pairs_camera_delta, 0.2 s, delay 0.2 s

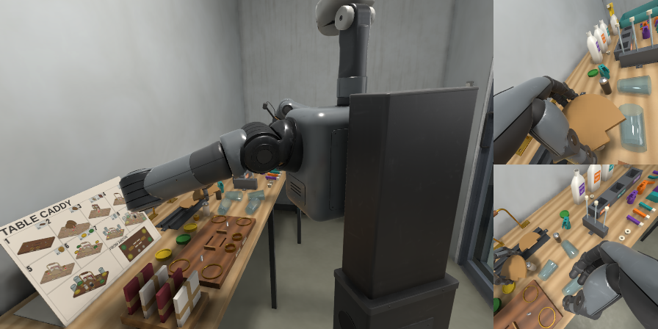R 60 -66 1118, -44 86 -27, -14 23 96, 29, tips 17 25 123, 26 70 125, 6 69 125, -15 70 121. L -195 121 1126, 18 83 53, 40 43 -81, 85, tips 16 4 124, 28 -98 124, 6 -97 124, -17 -91 121. Base. Camera 545, -6 -96 -27

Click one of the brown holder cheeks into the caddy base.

R: position x=-11 y=+7 z=+1 rotation rx=-1.1 ry=+0.4 rz=+1.7 grip=+1 thumb thumb_x=+0 thumb_y=-1 thumb_z=+0 index index_x=+0 index_y=+1 index_z=+0 middle middle_x=+0 middle_y=+1 middle_z=+0 ring ring_x=+0 ring_y=+0 ring_z=+0 | L: position x=+57 y=-33 z=-9 rotation rx=+14.6 ry=+7.7 rz=+5.2 grip=-15 thumb thumb_x=+4 thumb_y=-29 thumb_z=+1 index index_x=-2 index_y=+19 index_z=+2 middle middle_x=+0 middle_y=+9 middle_z=+0 ring ring_x=+0 ring_y=-1 ring_z=+0 | base forward=+0 left=+0 turn_left=+0.0
